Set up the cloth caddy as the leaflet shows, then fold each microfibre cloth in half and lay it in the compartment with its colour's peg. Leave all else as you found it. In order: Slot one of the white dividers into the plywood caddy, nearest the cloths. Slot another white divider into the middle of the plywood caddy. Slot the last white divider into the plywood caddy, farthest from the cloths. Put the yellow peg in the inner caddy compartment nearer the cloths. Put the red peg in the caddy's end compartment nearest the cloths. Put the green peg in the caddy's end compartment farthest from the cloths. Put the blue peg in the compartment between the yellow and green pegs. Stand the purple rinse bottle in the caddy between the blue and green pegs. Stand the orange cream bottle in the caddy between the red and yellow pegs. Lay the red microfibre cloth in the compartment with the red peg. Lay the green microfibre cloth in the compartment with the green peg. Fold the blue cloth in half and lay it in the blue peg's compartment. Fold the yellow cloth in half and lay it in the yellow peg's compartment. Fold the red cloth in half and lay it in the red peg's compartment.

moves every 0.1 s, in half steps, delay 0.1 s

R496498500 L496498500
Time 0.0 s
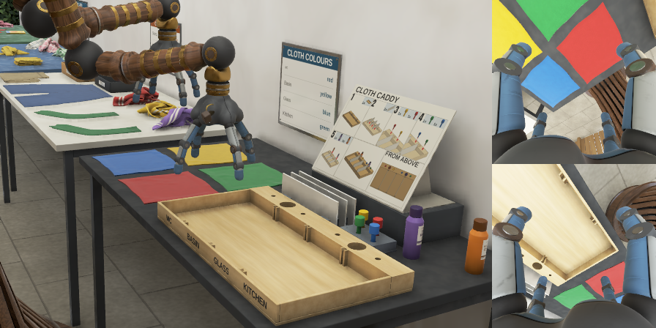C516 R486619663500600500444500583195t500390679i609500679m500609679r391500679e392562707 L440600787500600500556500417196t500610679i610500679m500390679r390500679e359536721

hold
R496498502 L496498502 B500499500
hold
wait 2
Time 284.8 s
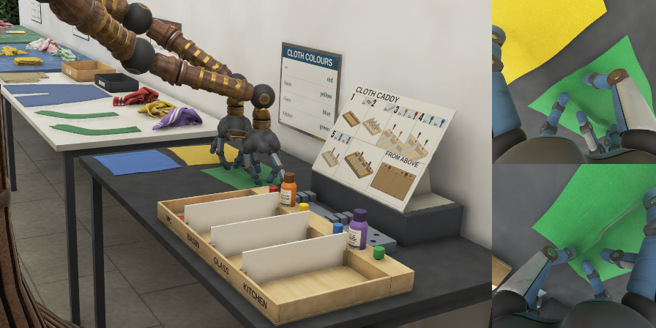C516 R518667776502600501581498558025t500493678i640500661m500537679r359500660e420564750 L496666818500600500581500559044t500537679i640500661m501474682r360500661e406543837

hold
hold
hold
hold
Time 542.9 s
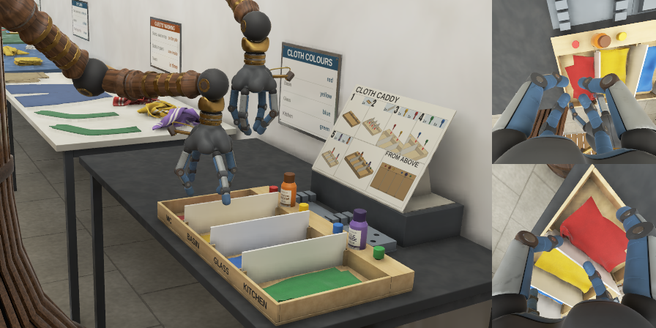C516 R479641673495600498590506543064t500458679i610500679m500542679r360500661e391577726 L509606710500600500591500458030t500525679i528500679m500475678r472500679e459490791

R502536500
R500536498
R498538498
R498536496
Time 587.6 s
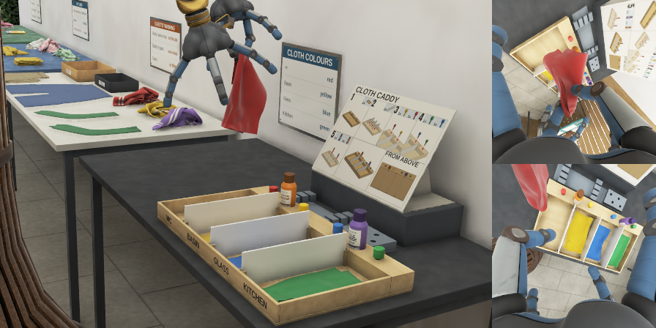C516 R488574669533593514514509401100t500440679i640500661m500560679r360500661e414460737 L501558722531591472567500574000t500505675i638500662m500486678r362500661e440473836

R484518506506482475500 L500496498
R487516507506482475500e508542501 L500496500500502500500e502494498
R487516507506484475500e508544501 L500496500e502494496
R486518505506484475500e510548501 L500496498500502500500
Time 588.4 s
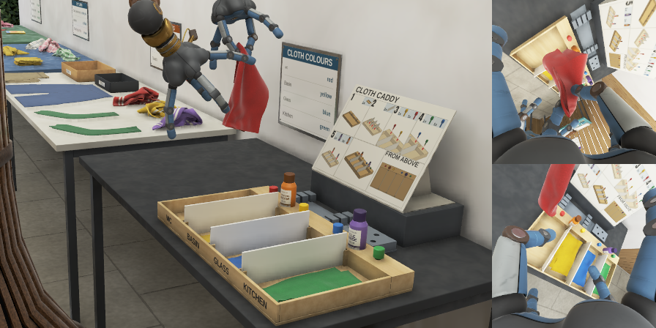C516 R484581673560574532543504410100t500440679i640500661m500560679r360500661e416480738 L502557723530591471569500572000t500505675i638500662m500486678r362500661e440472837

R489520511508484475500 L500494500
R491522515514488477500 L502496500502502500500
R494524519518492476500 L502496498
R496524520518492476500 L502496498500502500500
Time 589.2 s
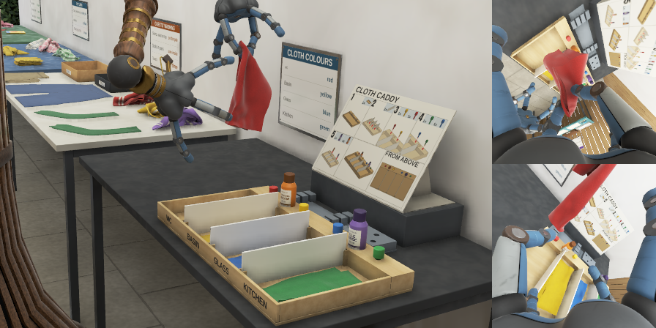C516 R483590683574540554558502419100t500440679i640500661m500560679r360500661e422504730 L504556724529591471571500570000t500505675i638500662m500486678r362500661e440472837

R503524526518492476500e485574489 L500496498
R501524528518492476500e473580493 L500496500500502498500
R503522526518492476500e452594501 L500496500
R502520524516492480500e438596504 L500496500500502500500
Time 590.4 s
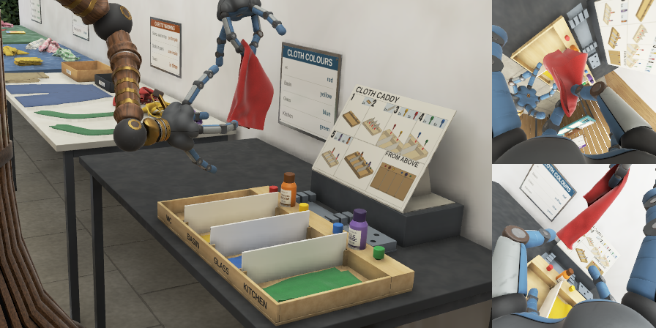C516 R485598695573500568568500427100t500440679i640500661m500560679r360500661e407538727 L505555724529591469573500568000t500505675i638500662m500486678r362500661e439472837

hold
hold
hold
hold
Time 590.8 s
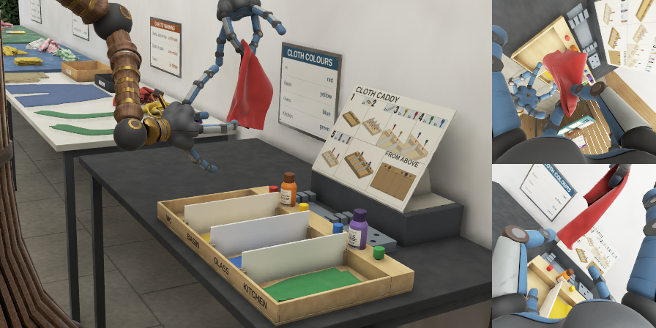C516 R485598695573500568568500427100t500440679i640500661m500560679r360500661e407538727 L505555724529591469573500568000t500505675i638500662m500486678r362500661e439472837

hold
hold
hold
hold
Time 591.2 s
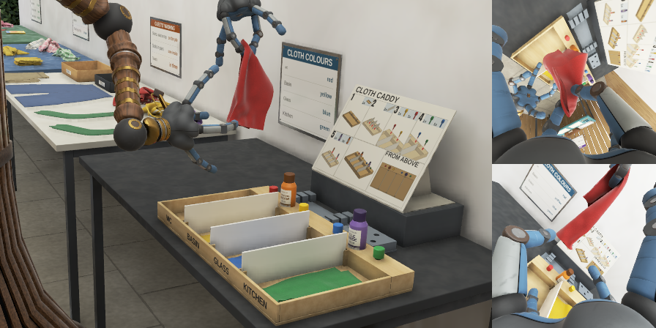C516 R485598695573500568568500427100t500440679i640500661m500560679r360500661e407538727 L505555724529591469573500568000t500505675i638500662m500486678r362500661e439472837

hold
R498500500e494506501 L498498498500502500500
R498500502502498502500e486512503
R499498508505498506500e484510506 L496498498500502500500
R501496514507498505500e484506506 L496498496502504500500
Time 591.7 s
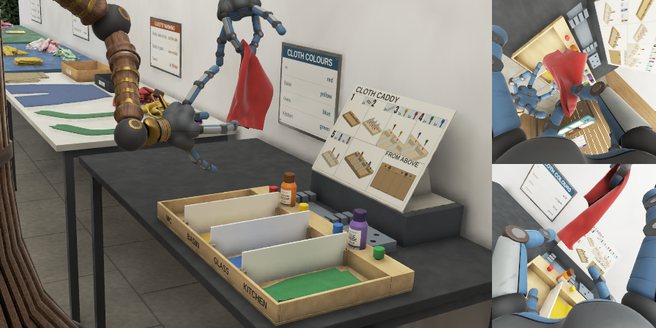C516 R485599696573500568568501427100t500440679i640500661m500560679r360500661e405539728 L505555724528591469574500568000t500505675i638500662m500486678r362500661e439472838

R502496518507496505500e484506506 L498498496500506500500
R502498520507496507500e486506505 L498498498500506500500
R504498520509496509500e488506505 L498498498500504500500
R504496520509496509500e488506503 L498498498500506500500
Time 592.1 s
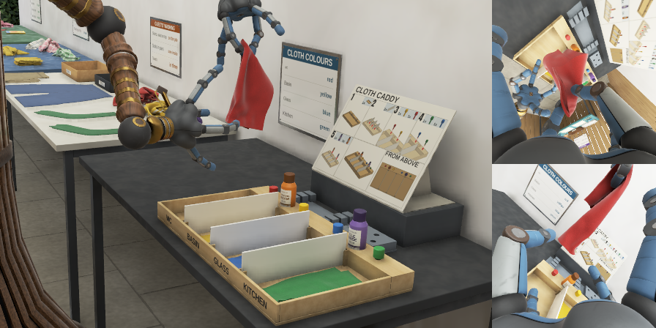C516 R486598700571500570570508429100t500440679i640500661m500560679r360500661e401540730 L505555724527591468576500565000t500505675i638500662m500486678r362500661e439472838

R506496518507496507500e488506503 L498498498500506500500
R508498517507496505500e488508501 L498498498500506498500
R508500517e486510503
R510498519e482508506 L498498496500504500500
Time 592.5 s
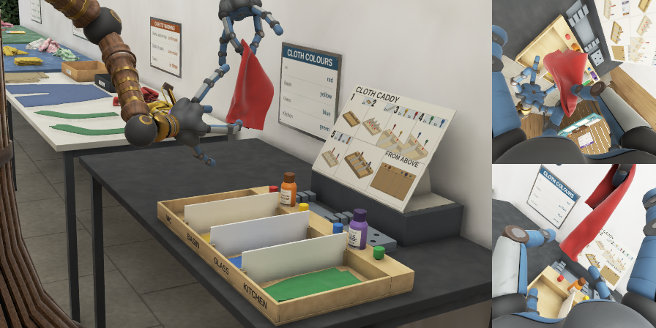C516 R488598705569500573572517432100t500440679i640500661m500560679r360500661e398542731 L505555724526591467579500562000t500505675i638500662m500486678r362500661e439473838

R512496517e482508504 L498496496500506500500
R512498515e484508504 L498498498500506500500
R512500515e486510501 L498500498500506500500
R513498515e486510501 L498498498500506500500
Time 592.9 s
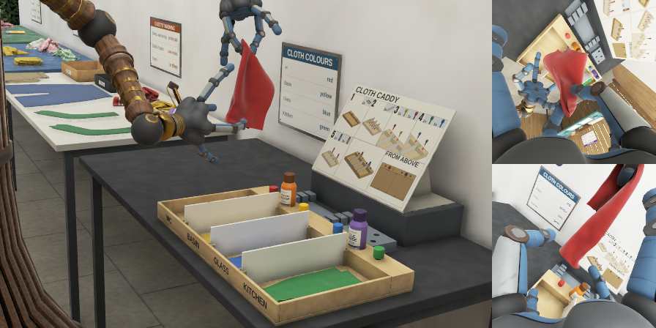C516 R490598709568500573572517433100t500440679i640500661m500560679r360500661e394543732 L505555724525591466581500559000t500505675i638500662m500486678r362500661e439473838

R511498513e486510499 L498496498500504500500
R509498509e486512499 L496498496500504500500
R507498505e486514497 L496498496
R500500504e486514497
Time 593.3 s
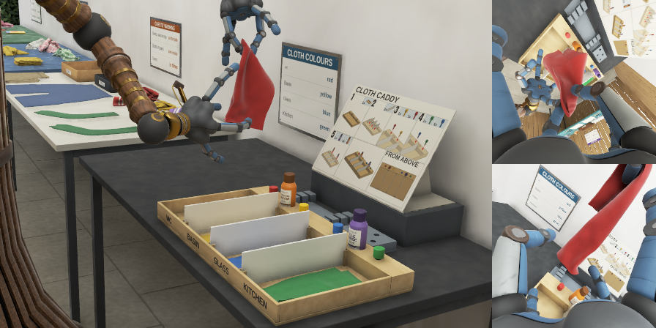C516 R494598712568500573572517433100t500440679i640500661m500560679r360500661e390546732 L506555724523591465583500556000t500505675i638500662m500486678r362500661e439474839

R498498500e494508497
hold
hold
hold
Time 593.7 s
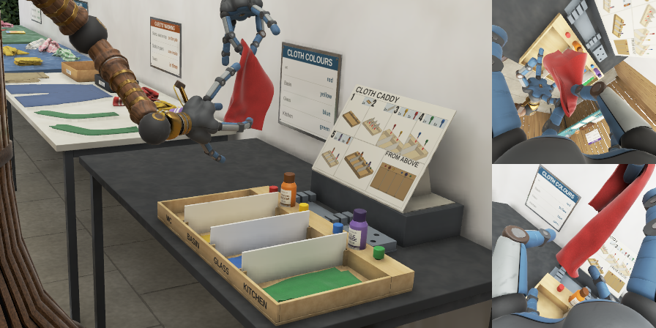C516 R494598713568500573572517433100t500440679i640500661m500560679r360500661e388548732 L505555724523591465584500555000t500505675i638500662m500486678r362500661e439474839

hold
R498498498
hold
L498498498502502500500
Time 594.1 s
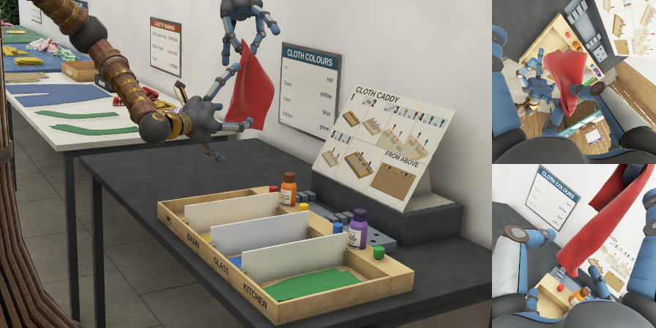C516 R495598713569500573572517432100t500440679i640500661m500560679r360500661e388548732 L506555724523591465584500555000t500505675i638500662m500486678r362500661e439474839

hold
L496498496500500500500
hold
L498498498
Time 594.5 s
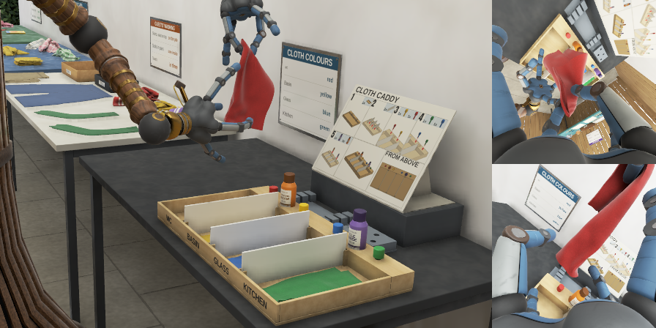C516 R495598713569500573572517432100t500440679i640500661m500560679r360500661e388547732 L505555724523591465584500554000t500505675i638500662m500486678r362500661e439474838

hold
hold
hold
hold
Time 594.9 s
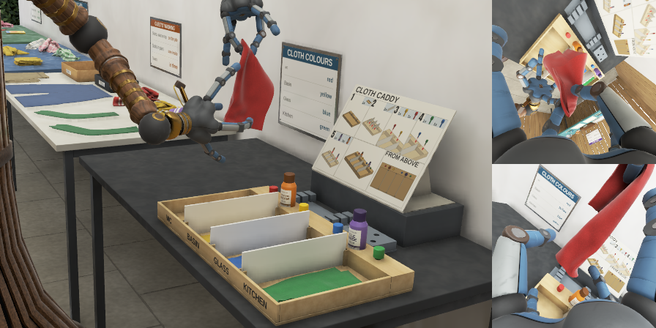C516 R495598713569500573572517432100t500440679i640500661m500560679r360500661e388547732 L506555724523591465584500554000t500505675i638500662m500486678r362500661e439474838

hold
hold
hold
hold
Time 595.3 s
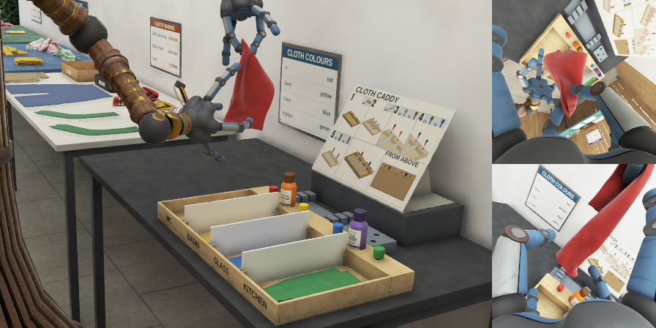C516 R495598713569500573572517432100t500440679i640500661m500560679r360500661e388547732 L506555724523591465584500554000t500505675i638500662m500486678r362500661e439474838

hold
hold
hold
Rt500510500m500491500
Rt500511502m500495502
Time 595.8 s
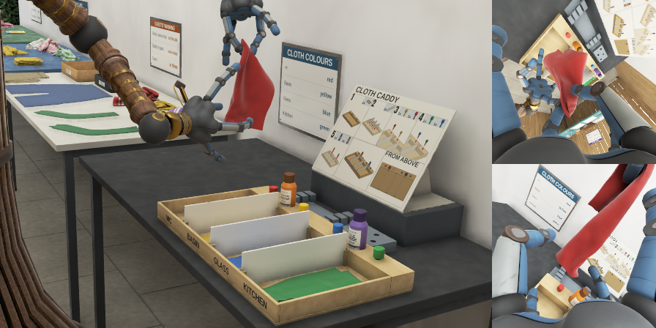C516 R495598713569500573572517432100t500440679i640500661m500560679r360500661e388547732 L506555724523591465584500554000t500505675i638500662m500486678r362500661e439474838

Rt500511502m500495502
Rt500512500m500494501
Rt500515498m500492500
Rm500491500
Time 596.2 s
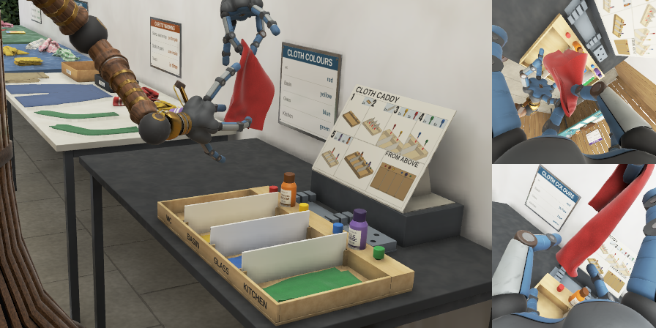C516 R495598713569500573572517432077t500456680i640500661m500552681r360500661e388547732 L506555724523591465584500554000t500505675i638500662m500486678r362500661e439474838

Rm500491500
Rm500491499
Rm500490499
Rm500492498
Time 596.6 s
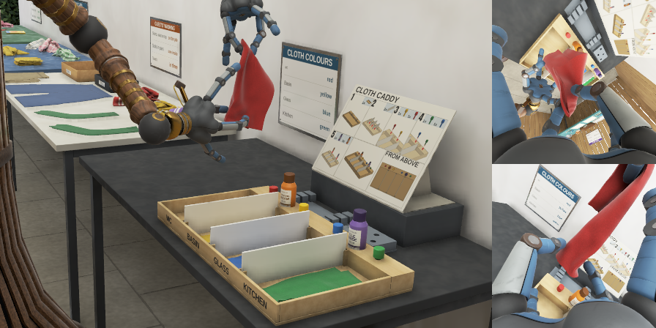C516 R495598713569500573572517432057t500465679i640500661m500542680r360500661e388547732 L506555724523591465584500554000t500505675i638500662m500486678r362500661e439474838

hold
hold
Rt500508502m500494501
Rt500510500m500494501
Rt500510500
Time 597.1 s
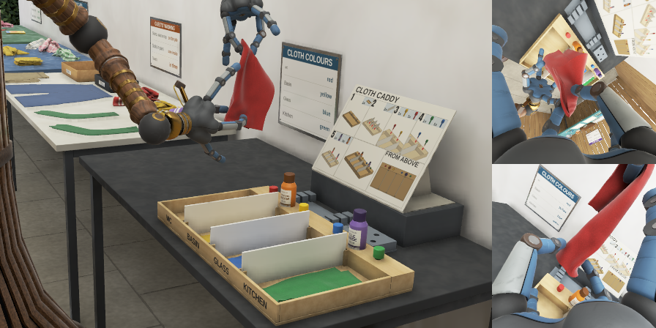C516 R495598713569500573572517432049t500466679i640500661m500535679r360500661e388547732 L506555724523591465584500554000t500505675i638500662m500486678r362500661e439474838

Rt500510499m500494500
Rt500510499m500494500
Rt500510499m500494500
Rt500512497m500493499
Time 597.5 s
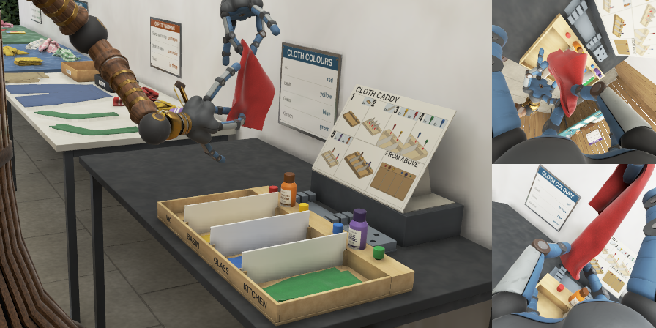C516 R495598713569500573572517432031t500478679i640500661m500529680r360500661e388547732 L506555724523591465584500554000t500505675i638500662m500486678r362500661e439474838

Rt500514495m500492498
Rt500515493m500491497
Rt500512494m500491497
Rm500491497
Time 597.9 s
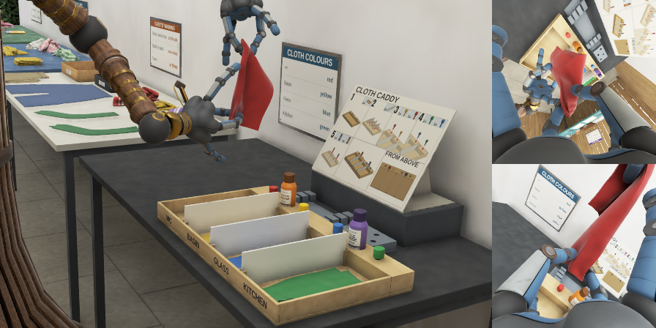C516 R495598713569500573572517432004t500496674i640500661m500519678r360500661e388547732 L506555724523591465584500554000t500505675i638500662m500486678r362500661e439474838

Rm500491496
Rm500490496
Rm500490495
hold
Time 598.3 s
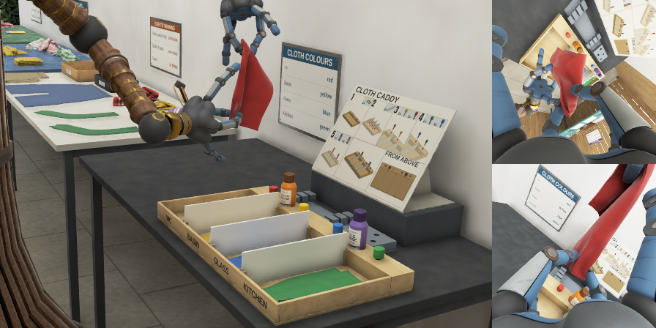C516 R495598713569500573572517432000t500498674i640500661m500517678r360500661e388547732 L506555724523591465584500554000t500505675i638500662m500486678r362500661e439474838

Rm500489495
hold
hold
Rm500489494
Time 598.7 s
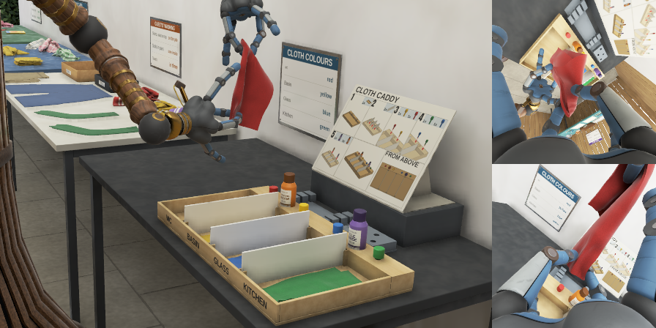C516 R495598713569500573572517432000t500498674i640500661m500517679r360500661e388547732 L506555724523591465584500554000t500505675i638500662m500486678r362500661e439474838

hold
hold
R496500498500498502500m500489494e495510494 L496500498
R494500497e489518491 L496502498500502498500
R489500495498496502500e491516491 L498504498500506500500
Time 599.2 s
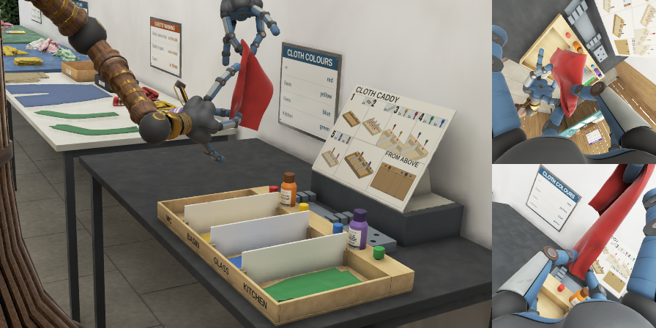C516 R494598713568501573572518433000t500498674i640500661m500516679r360500661e387548732 L505555725523591465584500554000t500505675i638500662m500486678r362500661e439474838

R487502493494494503500 L498506498500508502500
R483504492492490505500 L498510498502510500500
R479506490490488505500 L500512500504512500500
R477506488488486505500 L500514500504512502500
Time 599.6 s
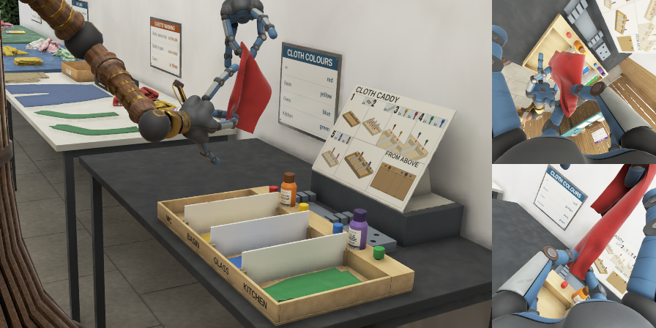C516 R492599713564505577575517436000t500498674i640500661m500516679r360500661e385551730 L505557725521591464587500549000t500505675i638500662m500486678r362500661e439476838

R477504490489486507500 L498516498504514504500
R475504492487486507500 L498518496504514502500
R475504492486486505500 L498518496504514502500
R475502492486486505500 L500518498504514502500
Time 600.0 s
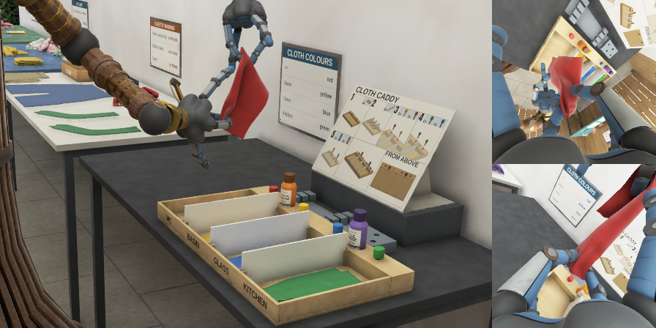C516 R486601711554518582581515443000t500498674i640500661m500516679r360500661e383556728 L506562725515593465592500538000t500505675i638500662m500486678r362500661e440479837

R475502492484486506500 L500518498504514502500e511508485
R477502494484488506500 L498520496504514502500
R477502494484490506500 L498518496506514499500
R476502496484490506500 L498518496506512499500
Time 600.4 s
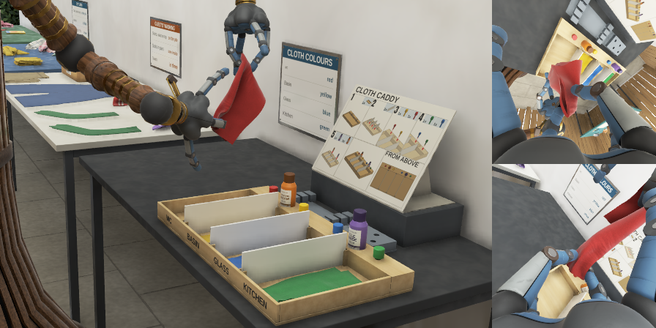C516 R481602710545530584585512450000t500498674i640500661m500516679r360500661e380560726 L506566725510594467596500528000t500505675i638500662m500486678r362500661e442481834

R475500494482490506500 L498520498506512501500
R475500494482490506500 L498522496506514501500
R478500496482492506500 L495522494506514501500
R477502494482494506500 L496522496506514501500
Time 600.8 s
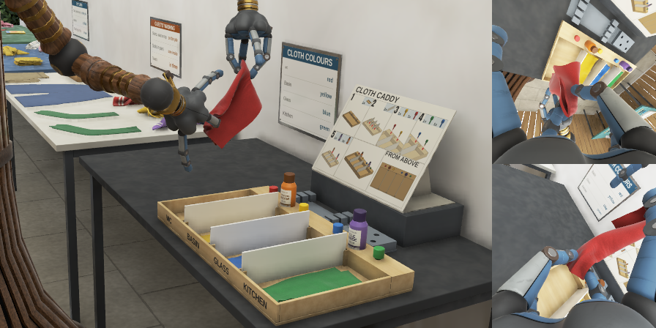C516 R476603709538542582588510454000t500498674i640500661m500516679r360500661e376563724 L506571725506595470598500519000t500505675i638500662m500486678r362500661e445483831

R477500494480494506500 L496520498506514499500e510506483
R478498496480496506500 L496520496506512499500
R480498496480498506500 L496520496506512499500
R479500494480498506500 L494524499506514499500
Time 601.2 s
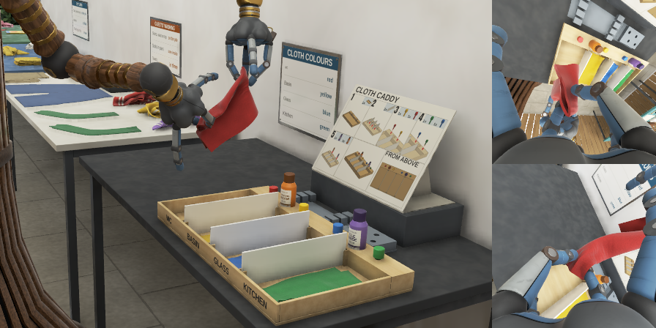C516 R471604708533557575589507456000t500498674i640500661m500516679r360500661e370565724 L505577724502597474600500507000t500505675i638500662m500486678r362500661e447485827

R479500494480498506500 L494522499506512499500
R482498496481498508500 L494522497506512499500
R482498496483498508500 L494520497506512499500
R483498496482498506500 L492520497506512499500
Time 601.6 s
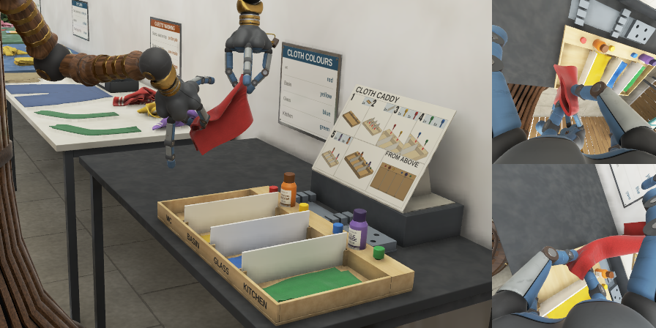C516 R467604707528570566590506456000t500498674i640500661m500516679r360500661e365567723 L504582725500598478600500497000t500505675i638500662m500486678r362500661e448487824

R483498496480498506500 L492520499506510499500e510500481
R484498498480498506500 L492520499506510499500e508502483
R484498498481498508500 L494516497506510499500
R486498497481498508500 L492518497506510499500
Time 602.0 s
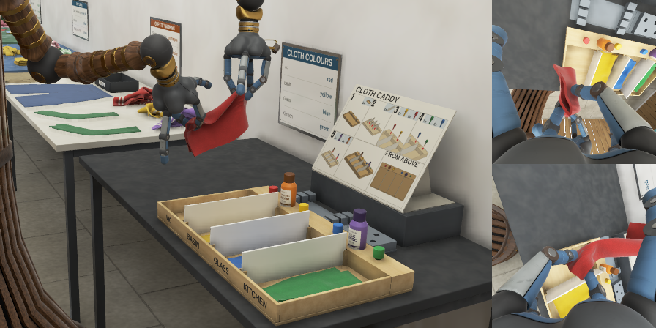C516 R464605706524580555590503457000t500498674i640500661m500516679r360500661e361569722 L503587725498598483599500488000t500505675i638500662m500486678r362500661e450488821

R488498497481498508500 L492520499506510499500
R488498497481498508500 L492520499506510497500
R486498497480498506500 L492518497506510497500
R486498497480498506500 L490518497506510499500
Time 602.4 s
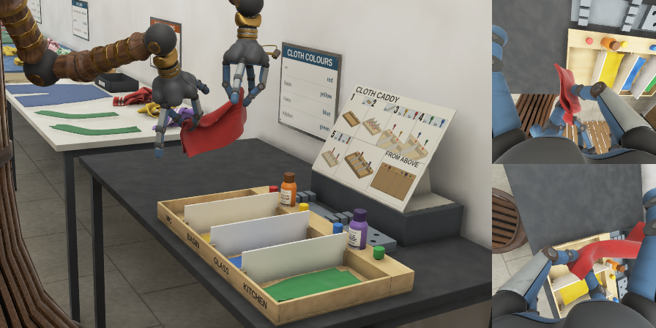C516 R461605706518588544590503457000t500498674i640500661m500516679r360500661e358570720 L502591725498599487598500482000t500505675i638500662m500486678r362500661e451489819

R487496495481498508500e506502497 L490518497506510499500
R489498495481498508500e509490513 L490518497506510497500
R490498497483498508500e509478525 L492518499506508497500
R490498499483498508500e509472531 L492516499506508497500
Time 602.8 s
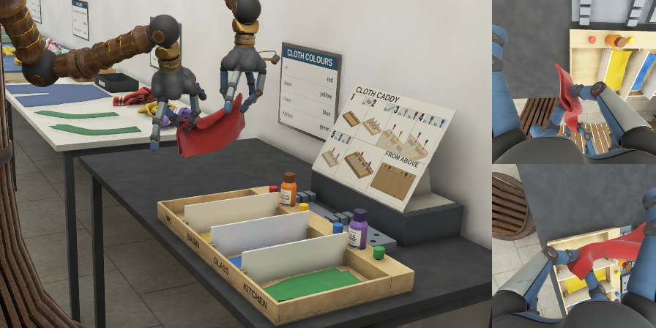C516 R458605705512595529591501459000t500498674i640500661m500516679r360500661e357571720 L500596725498600492596500473000t500505675i638500662m500486678r362500661e452491816

R490498497481498508500e507472531 L490516499506510497500
R490498497479498508500e507472531 L488518499506510497500
R492498497481498508500e507470531 L488518497506508497500
R492498497482500506500e507474525 L490516497506506499500
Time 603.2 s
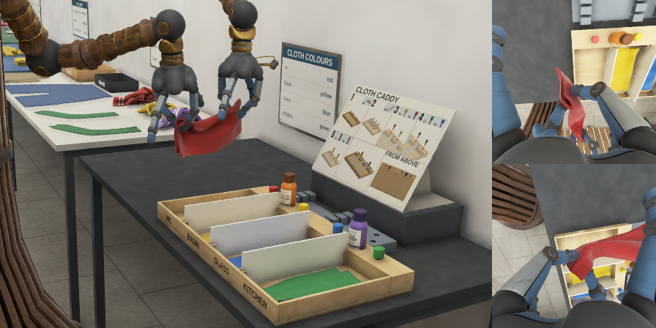C516 R457605704506598517591501460000t500498674i640500661m500516679r360500661e358564727 L499600726499600495594499467000t500505675i638500662m500486678r362500661e453492814

R492498497482498506500e506482518 L490514499506506499500
R494498497484498506500e507484513 L492510499504506498500
R496498498488500505500e508482515 L492506499502506498500
R496498498e508482515 L494504499
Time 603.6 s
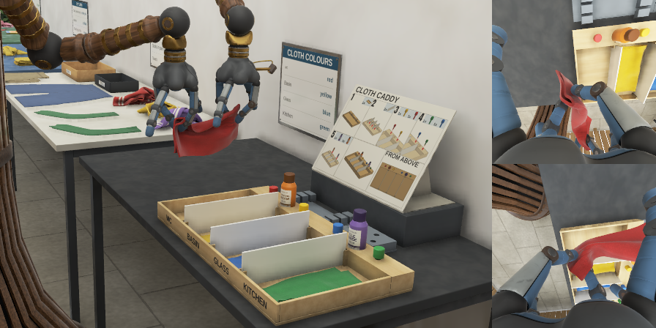C516 R455605703501600503592500461000t500498674i640500661m500516679r360500661e358560732 L497604726500600499592500462000t500505675i638500662m500486678r362500661e454492812

R496498498496500500500e508482515 L496504498502502500500
Re507488509
hold
R498500496500500500500
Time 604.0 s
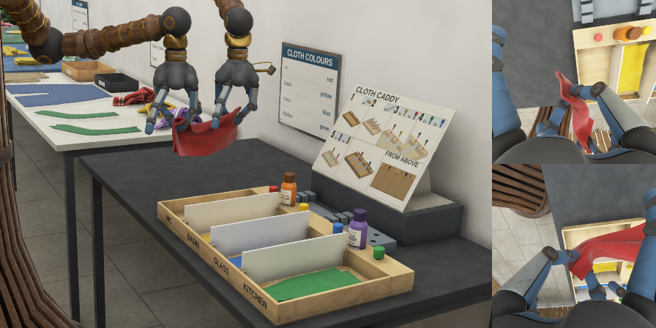C516 R455605703500600500592500461000t500498674i640500661m500516679r360500661e358557735 L497605726500600500592500460000t500505675i638500662m500486678r362500661e454493811

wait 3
Ri499500500r503500502
Ri488500508r510500507
Rr512500508
Ri488500508r512500508
Ri487500507r512500507
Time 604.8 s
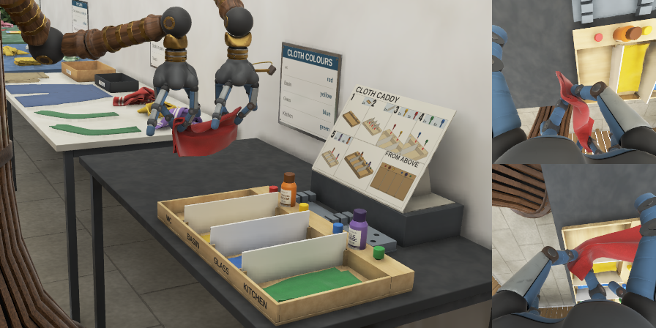C516 R455605703500600500592500461000t500498674i631500667m500516679r369500667e358557735 L497605726500600500592500460000t500505675i638500662m500486678r362500661e454493811

Ri487500507r513500507
Ri487500506r513500506
Ri487500506r513500506
Ri487500505r513500505
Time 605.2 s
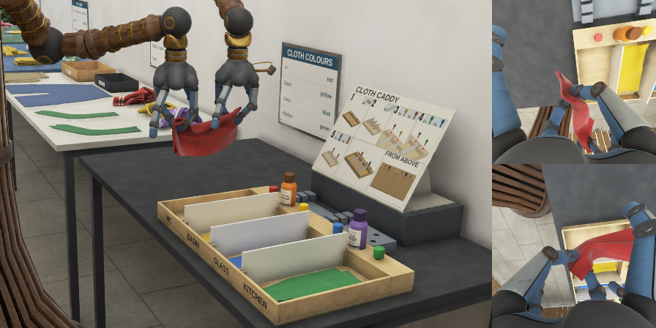C516 R455605703500600500592500460000t500498674i616500675m500516679r384500675e358557735 L497605726500600500592500460000t500505675i638500662m500486678r362500661e454493811

Ri487500505r513500505
Ri486500504r514500504
Ri486500504r514500504
Ri486500503r514500503 Li493500505r508500506
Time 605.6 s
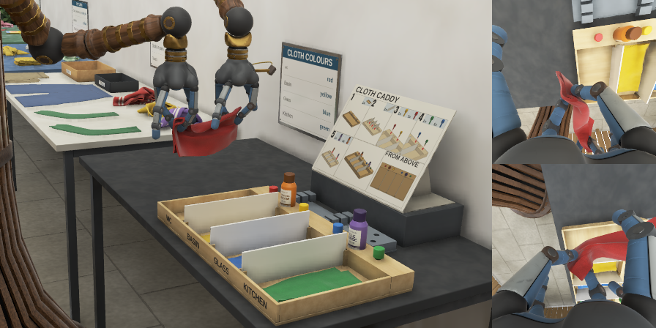C516 R455605703500600500592500460000t500498674i603500680m500516679r397500680e358557735 L497605726500600500592500460000t500505675i638500662m500486678r362500661e454493811

Ri486500503r514500503 Li488500508r512500509
Ri486500502r514500502 Li484500510r516500510
Ri486500502r514500502 Li484500509r516500509
Ri486500501r514500501 Li483500508r517500508
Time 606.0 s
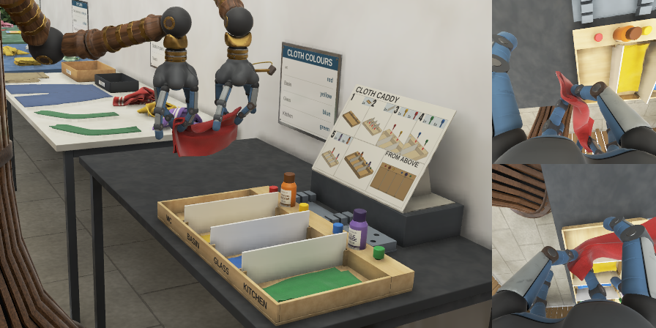C516 R455605703500600500592500460000t500498674i584500684m500516679r416500684e358557735 L497605726500600500592500460000t500505675i626500670m500486678r374500670e454493811

Ri486500501r514500501 Li483500507r517500507
Rt500505496i486500500m500489494r514500500 Li483500506r517500507
Rt500505497i486500500r514500500 Li482500506r518500506
Ri486500499r514500499 Li482500505r518500505
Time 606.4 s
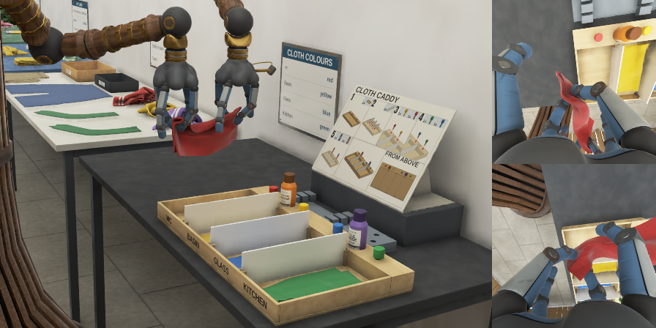C516 R455605703500600500592500460000t500496675i568500685m500515678r432500685e358557735 L497605726500600500592500460000t500505675i606500678m500486678r394500679e454493811

Ri486500499r514500499 Li482500504r518500504
Rt500504497i487500498r513500498 Li482500503r518500503
Ri487500498r513500498 Li482500502r518500502
Ri487500497r512500498 Li482500501r518500501
